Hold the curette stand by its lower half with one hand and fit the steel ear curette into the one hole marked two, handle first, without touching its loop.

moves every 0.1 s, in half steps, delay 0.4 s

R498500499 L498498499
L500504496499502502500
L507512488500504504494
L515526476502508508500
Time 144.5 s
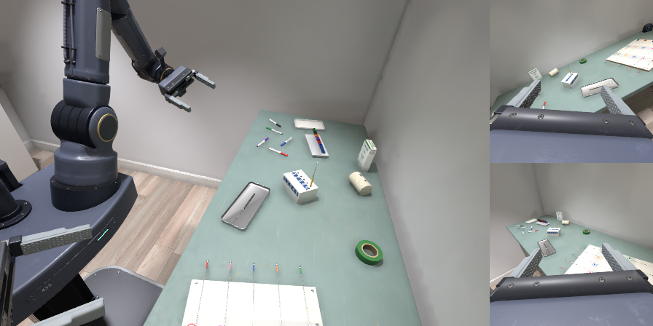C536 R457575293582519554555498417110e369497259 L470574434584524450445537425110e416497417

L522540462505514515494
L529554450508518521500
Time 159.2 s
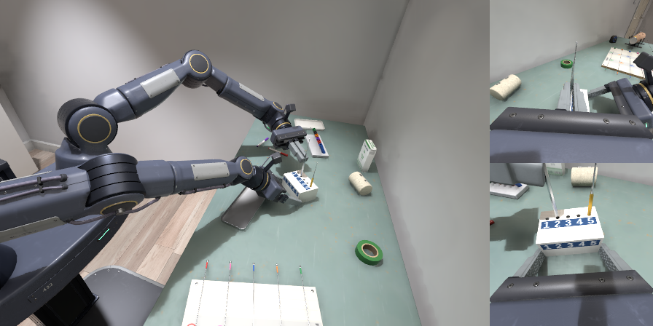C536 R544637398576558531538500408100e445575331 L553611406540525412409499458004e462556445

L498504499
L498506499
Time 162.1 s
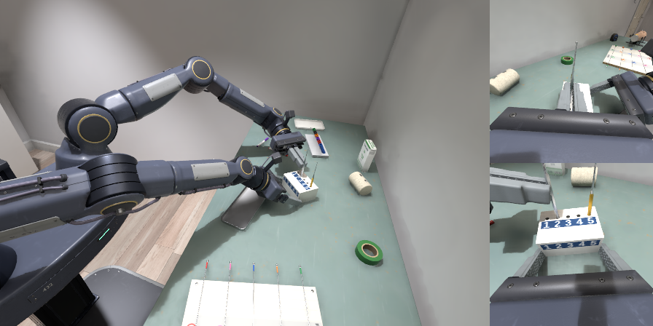C536 R544637398576558531538500408100e445575331 L553617406540525412409499458004e463560445

L498508499
L498510499
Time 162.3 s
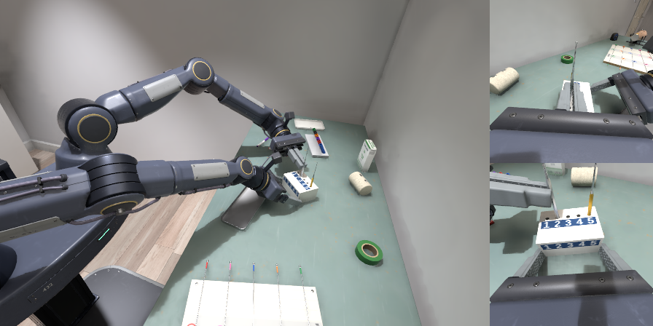C536 R544637398576558531538500408100e445575331 L553618406540525412409500458004e464561445

L497508498
L497508498
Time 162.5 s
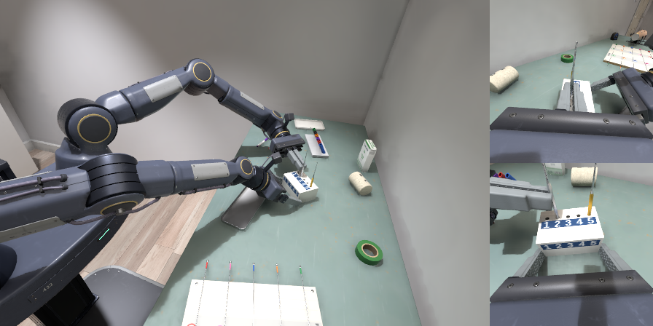C536 R544637398576558531538500408100e445575331 L553619406540525412409499458004e464562445

L498508499
L498508499
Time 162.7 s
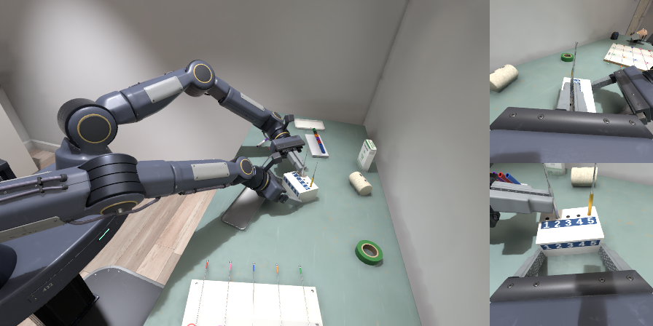C536 R544637398576558531538500408100e445575331 L553620406540525412409499458004e464563445

L497504498
L496502500
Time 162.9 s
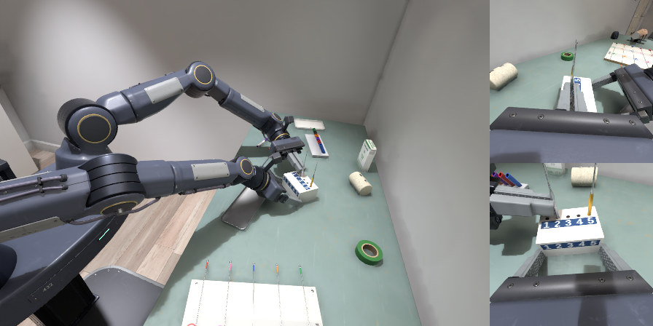C536 R544637398576558531538500408100e445575331 L553622406540525412409499458004e464564445

L498502499
L498504499
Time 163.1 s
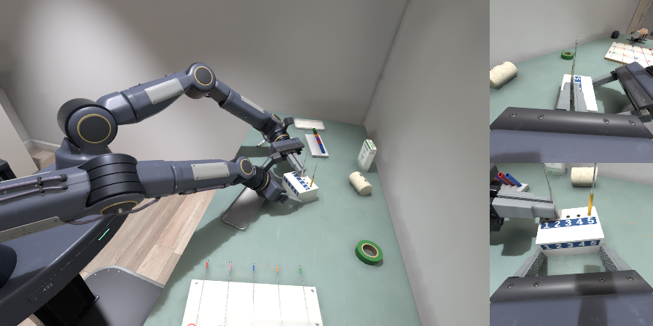C536 R544637398576558531538500408100e445575331 L553623406540525412409499458004e464565445

hold
L497504498502498501500
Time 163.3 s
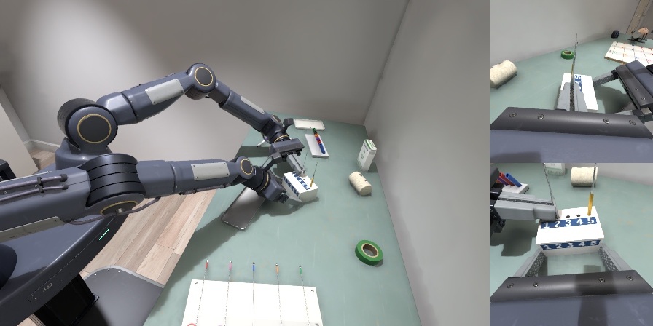C536 R544637398576558531538500408100e445575331 L553623406540525412409500458004e465565445

R497498498 L498498499502500501500
hold
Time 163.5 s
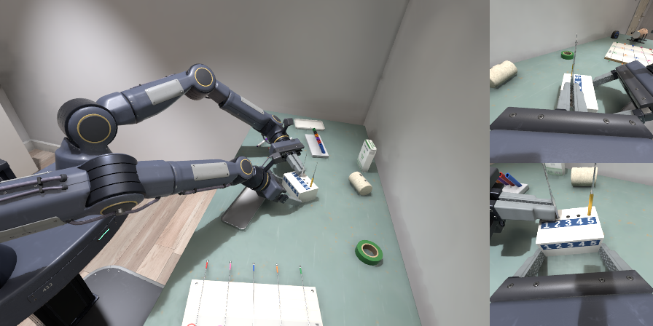C536 R544637398576558531538500408100e445575331 L553623406540524412409499458004e465566445

hold
hold
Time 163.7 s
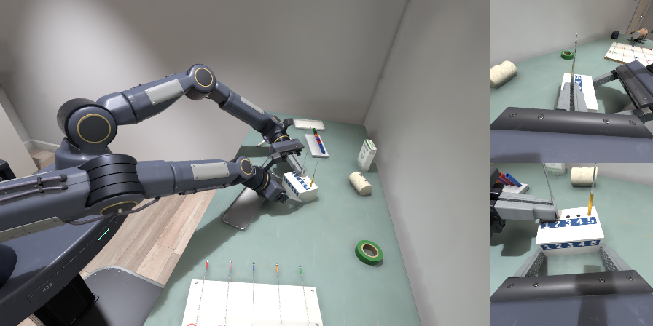C536 R544637398576558531538500407100e445575331 L553623406540524412409500458004e465566445

hold
hold
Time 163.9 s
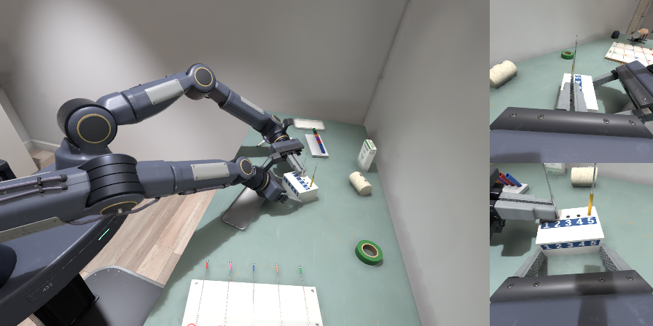C536 R544637398576558531538500408100e445575331 L553623406540525412409499458004e465566445

L496498500500498500516
hold
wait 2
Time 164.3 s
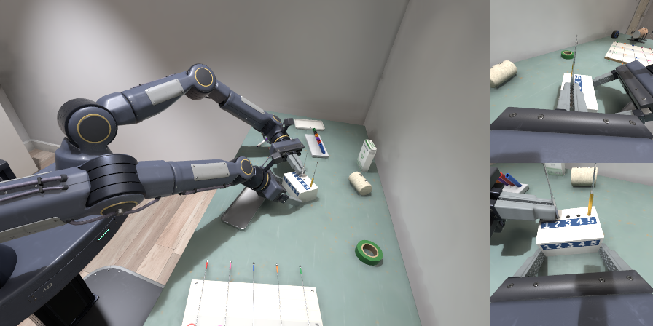C536 R544637398576557531538500408100e445575331 L553623406540525412409499458004e465566444

hold
hold
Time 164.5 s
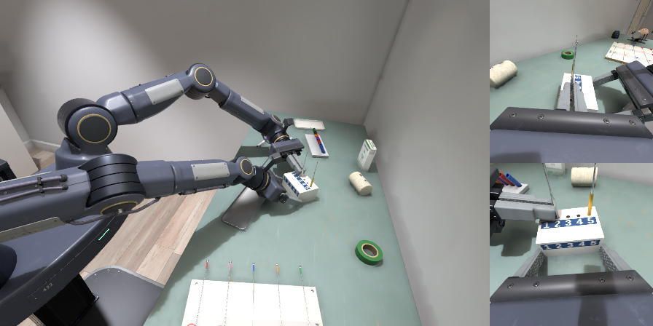C536 R544637398576557531538500408100e445575331 L553623406541525412409499458005e465565445

R495498497500500500510 L496496502
L492494509
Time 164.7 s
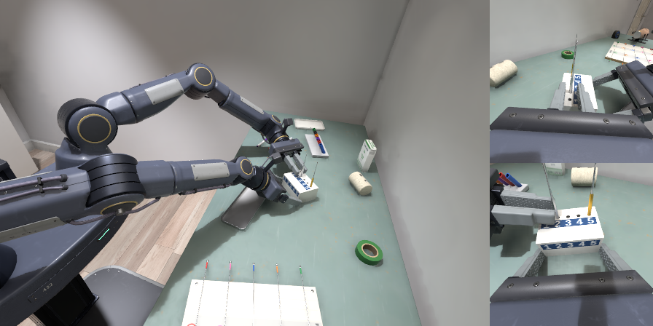C536 R544637398576558531538500408100e445575331 L553624407541525412409499458020e464565445

R492496497 L486490522
R486490496 L478482538
R475480491 L471470555
R461470483 L466458566
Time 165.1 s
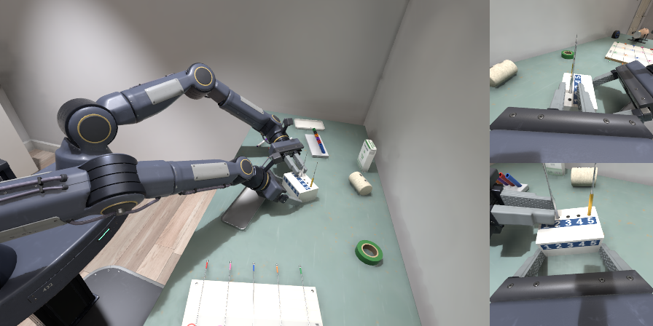C536 R544637398576558531538500408100e445575331 L553623407541525412409499458020e464565445

R449460476 L466450562
R438450471 L471450550
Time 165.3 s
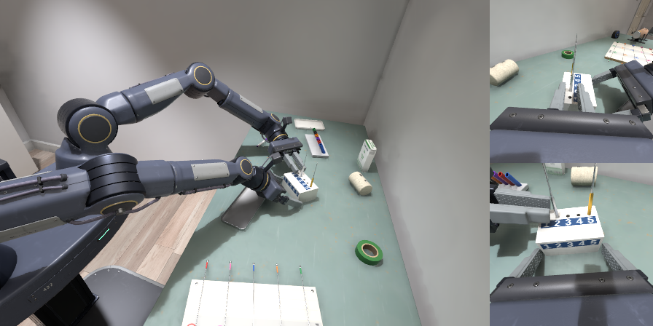C536 R544637398576558531538500407110e445575330 L552623409541525412409499458020e463565446

R438448471 L480458537
R445448475 L488470523
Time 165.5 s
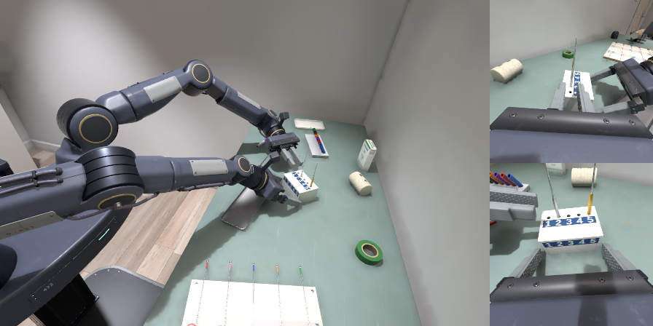C536 R542636397576558531538500408110e445569330 L549620415541525412409499458020e461563448

R459460482 L493482512
R471470489
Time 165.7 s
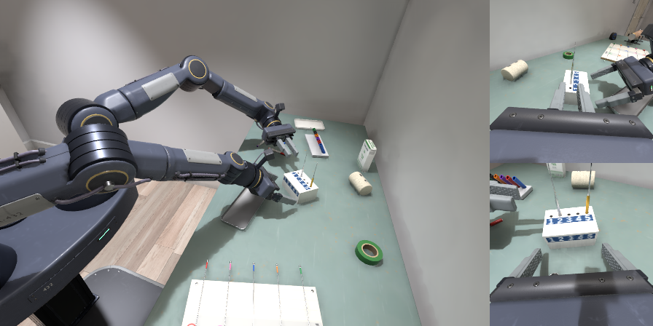C536 R537632395576557531538500408110e444558330 L546615422541525412409499458020e458560449

R483484494
hold
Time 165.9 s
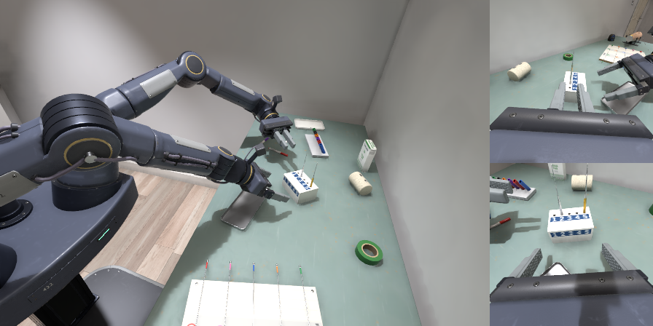C536 R530626392576557531538500408110e440547329 L544610426541525412409499458020e456558450

L498498496
hold
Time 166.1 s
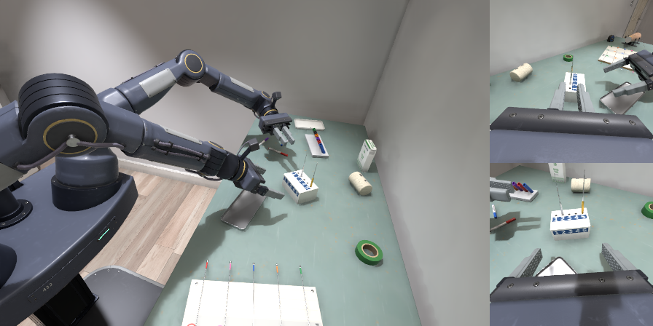C536 R526622390576557531538500408110e438540327 L543609428541525412409499458020e456557451

hold
hold
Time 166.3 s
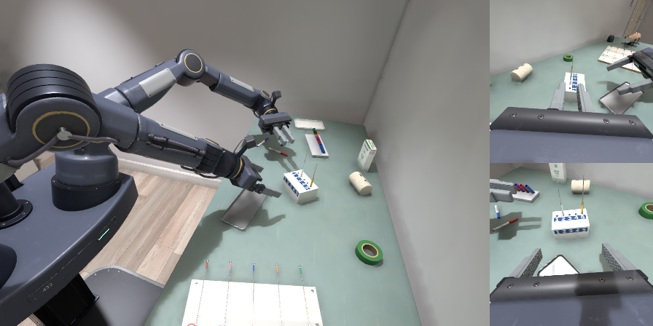C536 R525620390576558531538500408110e438538326 L543608428541525412409499458020e456557451

hold
hold
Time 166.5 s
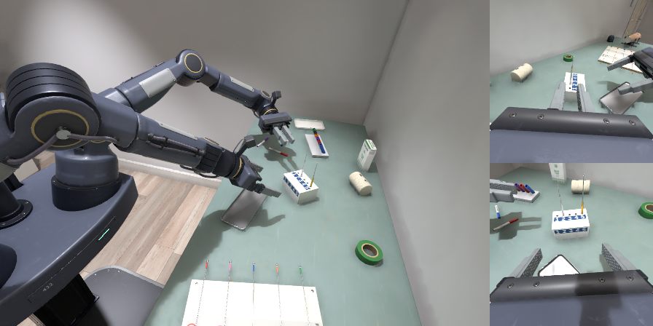C536 R524620390576558531538500408110e438538326 L543609428541525412409499458020e456557451

hold
hold
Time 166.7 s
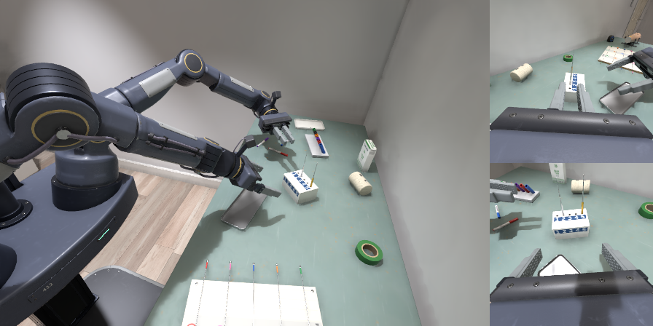C536 R524620390576558531538500408110e438538326 L543608428541525412409499458020e456557451

hold
hold
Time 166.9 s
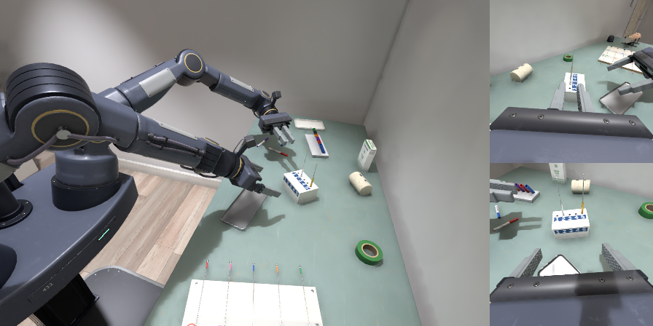C536 R524620390576558531538500408110e438538326 L543608428541525412409499458020e456557451

hold
hold
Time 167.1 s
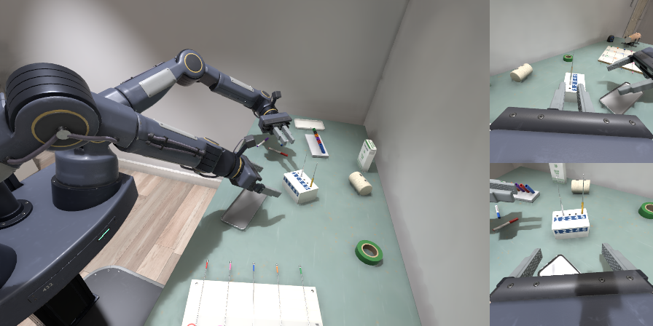C536 R524620390576558531538500408110e438538326 L543608428541525412409499458020e456557451

hold
hold
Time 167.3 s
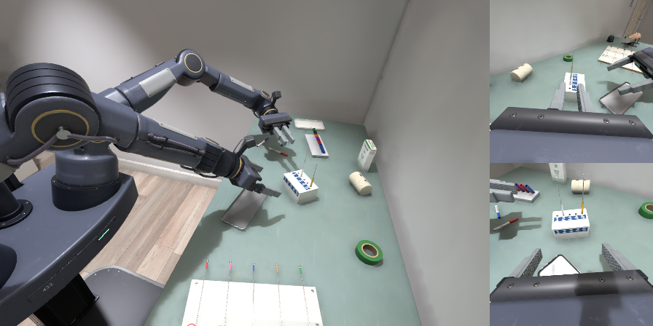C536 R524620390576558531538500408110e438538326 L543608428541525412409499458020e456557451

done
